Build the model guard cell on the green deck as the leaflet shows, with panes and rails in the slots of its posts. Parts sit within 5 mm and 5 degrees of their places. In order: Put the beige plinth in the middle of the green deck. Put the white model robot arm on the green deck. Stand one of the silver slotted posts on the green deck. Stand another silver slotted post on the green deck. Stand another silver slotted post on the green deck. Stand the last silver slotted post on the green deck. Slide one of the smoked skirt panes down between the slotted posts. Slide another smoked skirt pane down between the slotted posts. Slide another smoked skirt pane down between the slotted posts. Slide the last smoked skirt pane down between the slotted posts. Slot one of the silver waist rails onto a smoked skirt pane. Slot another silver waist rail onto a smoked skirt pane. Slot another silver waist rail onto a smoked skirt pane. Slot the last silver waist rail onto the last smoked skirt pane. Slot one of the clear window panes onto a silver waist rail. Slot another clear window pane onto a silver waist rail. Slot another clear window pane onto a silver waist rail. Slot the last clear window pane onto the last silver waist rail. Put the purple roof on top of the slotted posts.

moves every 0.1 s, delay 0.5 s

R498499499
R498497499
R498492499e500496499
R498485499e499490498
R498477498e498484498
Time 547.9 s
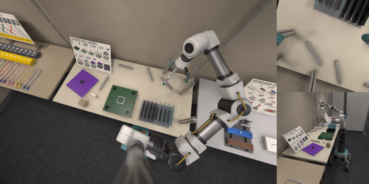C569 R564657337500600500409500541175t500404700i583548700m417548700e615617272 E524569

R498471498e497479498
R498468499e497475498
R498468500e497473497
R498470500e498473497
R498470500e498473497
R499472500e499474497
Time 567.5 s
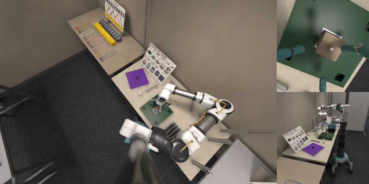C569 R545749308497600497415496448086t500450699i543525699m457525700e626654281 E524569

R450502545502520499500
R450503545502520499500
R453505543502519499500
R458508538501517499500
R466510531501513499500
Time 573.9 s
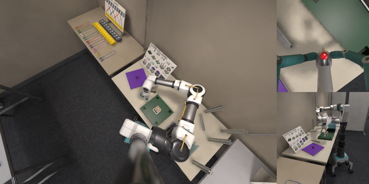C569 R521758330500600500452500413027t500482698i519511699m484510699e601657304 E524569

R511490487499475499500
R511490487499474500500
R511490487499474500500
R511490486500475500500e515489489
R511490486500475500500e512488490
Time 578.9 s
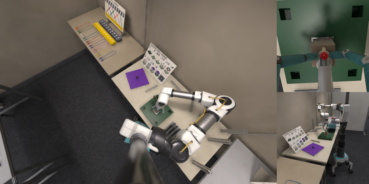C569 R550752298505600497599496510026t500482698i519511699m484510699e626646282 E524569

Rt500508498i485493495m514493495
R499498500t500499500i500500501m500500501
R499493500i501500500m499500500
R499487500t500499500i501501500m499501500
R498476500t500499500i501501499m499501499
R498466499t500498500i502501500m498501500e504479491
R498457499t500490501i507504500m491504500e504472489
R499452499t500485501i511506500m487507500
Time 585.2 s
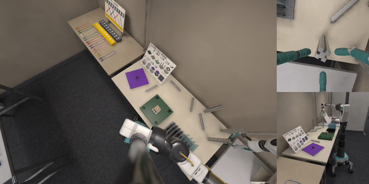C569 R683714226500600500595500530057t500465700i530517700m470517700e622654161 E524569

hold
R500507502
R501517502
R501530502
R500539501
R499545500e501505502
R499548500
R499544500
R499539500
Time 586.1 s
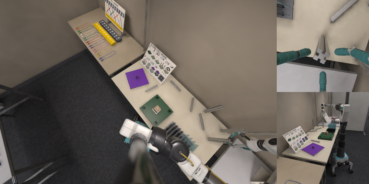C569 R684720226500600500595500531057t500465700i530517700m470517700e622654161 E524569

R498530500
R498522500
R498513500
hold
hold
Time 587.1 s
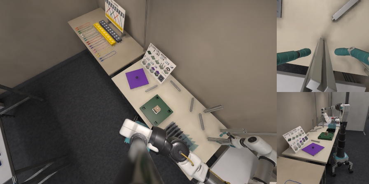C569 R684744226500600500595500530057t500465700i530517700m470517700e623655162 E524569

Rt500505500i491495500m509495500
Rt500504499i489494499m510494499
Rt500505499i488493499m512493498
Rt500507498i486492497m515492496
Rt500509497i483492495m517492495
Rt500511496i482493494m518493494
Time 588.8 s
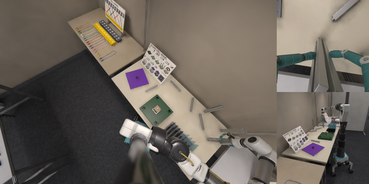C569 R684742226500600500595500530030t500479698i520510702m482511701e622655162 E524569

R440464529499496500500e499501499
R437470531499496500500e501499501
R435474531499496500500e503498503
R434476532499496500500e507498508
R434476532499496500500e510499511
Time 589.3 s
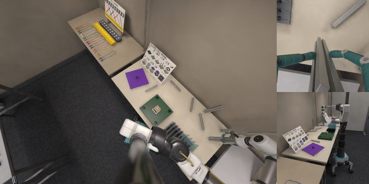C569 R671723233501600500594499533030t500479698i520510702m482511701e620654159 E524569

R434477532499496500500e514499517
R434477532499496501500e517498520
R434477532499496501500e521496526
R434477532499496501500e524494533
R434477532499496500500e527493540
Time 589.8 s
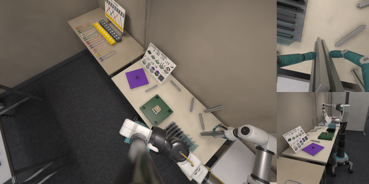C569 R646713245502600498592499538030t500479698i520510702m482511701e622654161 E524569

R434477532499496500500
R433477531499496500500
R433477531499496501500
R433477531499496501500
R433477532499496501500
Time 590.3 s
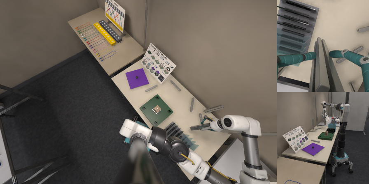C569 R623705257502600497590499543030t500479698i520510702m482511701e631652173 E524569

R433477532499496500500e516478586
R433477531499496500500e508474589
R433477530499496500500
R433476530499496500500
R433477531499496500500
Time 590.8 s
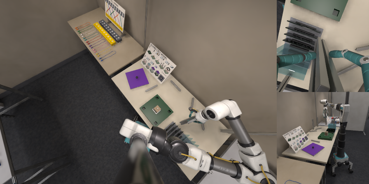C569 R597697269503600496588499548030t500479698i520510702m482511701e643646202 E524569

R433477531499496501500e473470585
R433477531499496501500e467470579
R433477530499496501500e462469572
R433477530500496500500e457471568
R433478530500496500500e452473563
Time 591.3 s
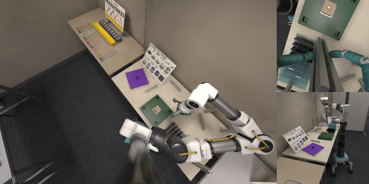C569 R569687282504600494585499553030t500479698i520510702m482511701e642634242 E524569

R432482531500496500500e449476558
R432488531499496500500e447481554
R434501530499496500500e447490550
R438517528e451501546
R450537522500497501500e462515538
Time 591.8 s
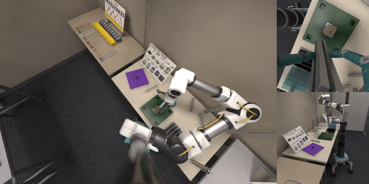C569 R543679294505600493582500558030t500479698i520510702m482511701e626621274 E524569

R463553516e474525530
R479564509e487532521
R489570504e495538516
R496573500e499540512
R498573499e500541510
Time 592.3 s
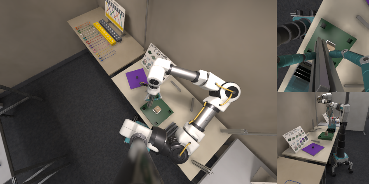C569 R522682305505600492579501561030t500479698i520510702m482511701e605617295 E524569

R498569499e500538508
R498562498
R498550498
R499536498
R499521499
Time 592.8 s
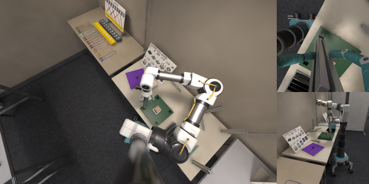C569 R517712307505600492579501562030t500479698i520510702m482511701e601631302 E524569

hold
hold
hold
hold
hold
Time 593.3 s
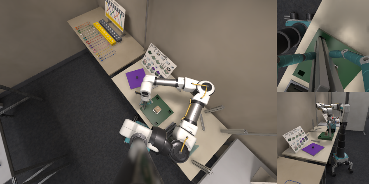C569 R517730307504600492578501562030t500479698i520510702m482511701e600642304 E524569

hold
R498499499
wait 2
R499500499500501499500
R500502499500502499500
R500503499500503499500
R500503499
R499503499500502500500
R499502500
R499502500
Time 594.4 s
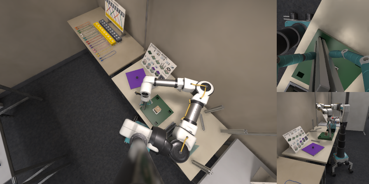C569 R517730307505600492579501562030t500479698i520510702m482511701e600643304 E524569

R499501501
R499501501
R499500502
R499500502
R499500502
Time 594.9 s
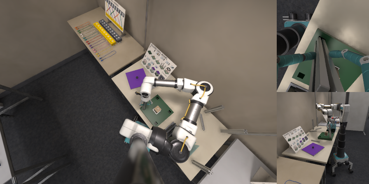C569 R517732307505600492580501559030t500479698i520510702m482511701e600644304 E524569

hold
R499501501
R498501498501500500500
R498502495503500499500
R497503490506500499500
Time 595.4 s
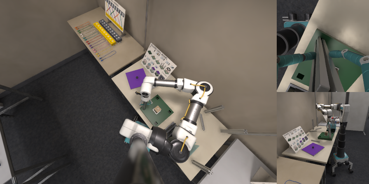C569 R517733308505600492580501559030t500479698i520510702m482511701e600644304 E524569

R496504486508500499500
R496505484508500499500
R496507485508500499500
R497510489
R498512494
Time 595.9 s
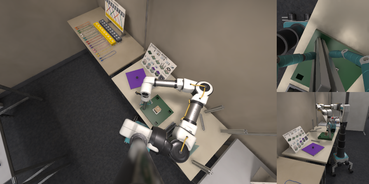C569 R517734307505600495580499559030t500479698i520510702m482511701e600644305 E524569

R499513497
R499512499
R499509499
R498506499
R498503499
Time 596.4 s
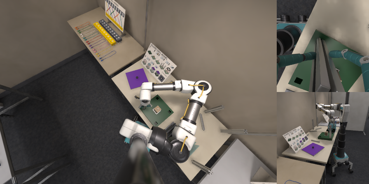C569 R517738303506600504580493559030t500479698i520510702m482511701e598644306 E524569

hold
hold
Rt500499502i495498499m504497499
R499498499t500500501i498499500m501499500
R499494499t500500499i501500500m500501500
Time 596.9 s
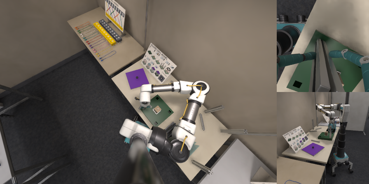C569 R517742303506600504580493559030t500479698i520510702m482511701e598647306 E524569

R499490499t500500499i501501500m500501500
R498481500t500499499i501501499m499501499e501484498
R498473500t500497500i501501499m498501499e502480497
R498462500t500494500i505503499m495503499
R499454499t500488501i510506499m490506499
R499451499t500488501i509506499m490505499
R499453499t500493501i505504499m494503499
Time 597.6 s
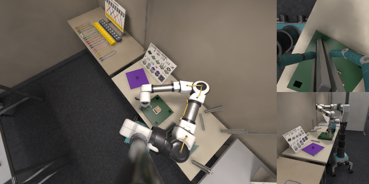C569 R517739302506600504580493559034t500477698i522511702m480512701e598645306 E524569

R498462499t500499500i501501499
R498471499t500501501
R499482500i499500500
R499491500
hold
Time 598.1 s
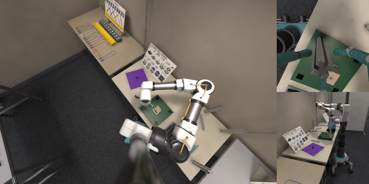C569 R517725303506600504580493559058t500464699i531517700m470518700e599635304 E524569

hold
hold
R500488499500501500500
R504477499501503500500
R514466499501508500500
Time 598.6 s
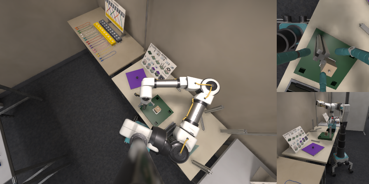C569 R517716303506600504580493559058t500464700i531518700m469518699e600631303 E524569

R526462497501514500500
R538466497501519500500
R546475496502523500500e546489457
R549485496502525500500e546494454
R550492496502525500500e547499451
R549497497502525500500e544505452
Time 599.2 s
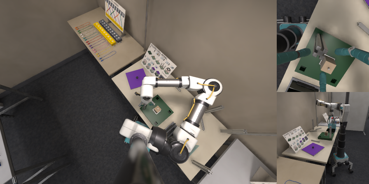C569 R521708303506600504584492553058t500464700i531518700m469518699e605627299 E524569

R550500497502526500500e542508450
R550502497502526500500e539509448
R550503497502526500500
R550504496502526501500
R549504496502525501500
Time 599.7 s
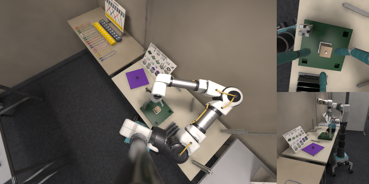C569 R538700302506600505596492526058t500464700i531518700m469518699e622623281 E524569

R550504496502526500500
R550504496502526500500
R550504497502526500500
R550504497502525500500e517514444
R550504497502525500500e513513447
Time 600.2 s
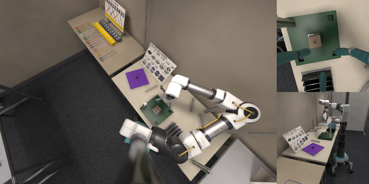C569 R558702301507600505599494490058t500464700i531518700m469518699e636628261 E524569

R550504497502525500500e511512447
R550504497502526500500
R549504496502526501500
R550504496502526501500
R550504496503526500500
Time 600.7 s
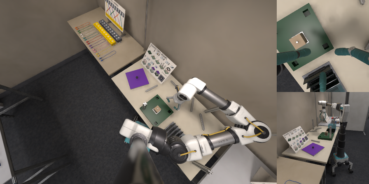C569 R579703300507600505590496456058t500464700i531518700m469518699e643634240 E524569

R550503496503526500500
R550503497503526500500
R550503497502525501500
R550504497502525501500
R550504497503525500500
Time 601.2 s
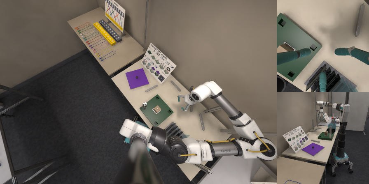C569 R599706299507600505569499428058t500464700i531518700m469518699e645639223 E524569

R550504496503526500500
R550504496503526500500
R550504496502526501500
R550503497503526501500
R550503497503526501500
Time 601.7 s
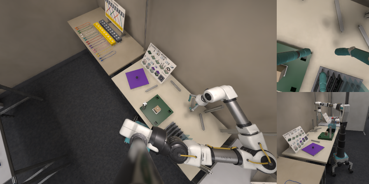C569 R621708299508600506536503407058t500464700i531518700m469518699e645644211 E524569

R550503496503525500500
R550504496503525500500
R550504497503525500500
R550503497503526501500e499499499
R549503497502526501500e500499501
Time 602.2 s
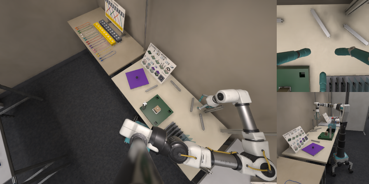C569 R640709298508599507505506400058t500464700i531518700m469518699e644646205 E524569

R549503496503526501500e500498503
R549504497503525500500
R549503496503525500500
R547503496503524500500
R542503497502522501500
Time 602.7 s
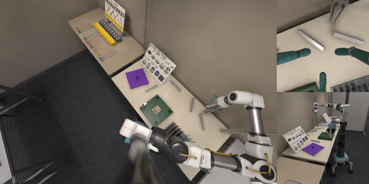C569 R661712297509599507470509405058t500464700i531518700m469518699e643647204 E524569

R533502498502517500500
R524500498501513500500
R513500498
R505499499501504499500
hold
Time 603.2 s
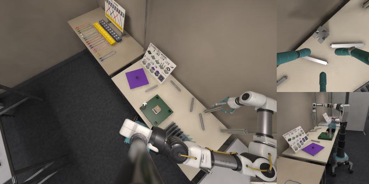C569 R682714296509599508437512423058t500464700i531518700m469518699e644646206 E524569

R499498500
hold
R498498499500500500500
R498503500
R498510502
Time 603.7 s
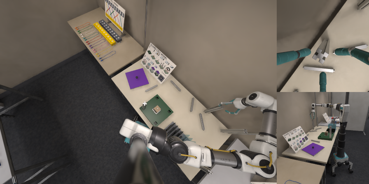C569 R689714295510599508428513431058t500464700i531518700m469518699e644646208 E524569

R498522503500499500500
R498533503
R498542501
R498547500
R498546499
R498542499
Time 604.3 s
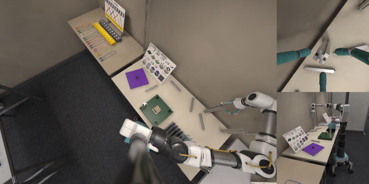C569 R689717296510599508428513431058t500464700i531518700m469518699e644646209 E524569

R498534499
R498526499
R498517499e501502504
R498509499e501500503
hold
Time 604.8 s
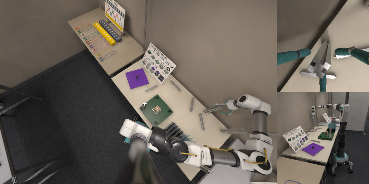C569 R689735296510599508429512431058t500464700i531518700m469518699e644650210 E524569

hold
hold
hold
Rt500513500i488493500m511494500
Ri489494501m510494501
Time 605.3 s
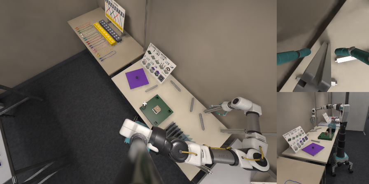C569 R689743296510599508429513431058t500464700i531518700m469518699e644651211 E524569

Ri489494500m510494500
Ri491495500m510494500
Rt500502499i490494498
Rt500504499i487493498m512494499
Rt500506498i484492495m514493497
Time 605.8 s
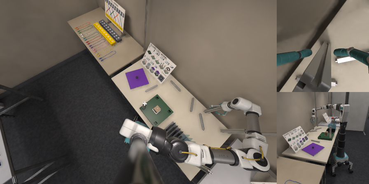C569 R689743296510599508429513431039t500475700i522513700m477513700e644651211 E524569

Rt500507498i482493494m517493495
Rt500509497i481494494m519494494
Rt500510497i481495494m519495494
Rt500511497i480496494m520496494
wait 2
R498490499
